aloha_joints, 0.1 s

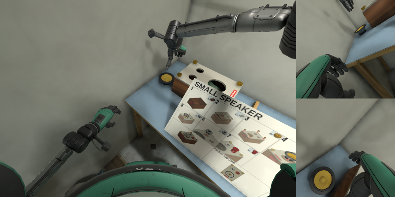R joints 109 19 -125 74 73 -64 93, 641 -142 187, 0 -1 -100, 87 -50 0, 96, tips 15 -25 116, 21 120 115, 4 121 116, -13 121 113, -28 116 94. L joints -31 35 -8 127 13 -23 10, 369 166 35, 38 -15 -91, -84 35 -41, 46, tips 15 -17 124, 21 -77 125, 4 -77 125, -13 -77 121, -27 -79 109. Torso joints 302. Base. Head 0 50. Camera 107 -11 571, 59 1 -81, 0 -100 -1
[-0.541, 0.603, -0.146, 2.211, 0.234, -0.397, 0.173, 0.47, 0.015, -0.017, 0.124, 0.021, -0.077, 0.125, 0.004, -0.077, 0.125, -0.013, -0.077, 0.121, -0.027, -0.079, 0.109, 1.900, 0.323, -2.185, 1.283, 1.269, -1.109, 1.626, 1.00, 0.015, -0.025, 0.116, 0.021, 0.120, 0.115, 0.004, 0.121, 0.116, -0.013, 0.121, 0.113, -0.028, 0.116, 0.094, 0.302, 0.000, 0.000, 0.000, -0.002, 0.872]

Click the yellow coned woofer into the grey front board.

[-0.540, 0.602, -0.148, 2.205, 0.234, -0.392, 0.173, 0.48, 0.015, -0.017, 0.124, 0.021, -0.078, 0.126, 0.004, -0.078, 0.125, -0.013, -0.077, 0.121, -0.028, -0.079, 0.109, 1.850, 0.304, -2.155, 1.205, 1.249, -1.041, 1.515, 1.00, 0.015, -0.027, 0.115, 0.021, 0.117, 0.118, 0.004, 0.118, 0.119, -0.013, 0.118, 0.114, -0.028, 0.115, 0.094, 0.305, 0.000, 0.000, 0.000, -0.002, 0.872]
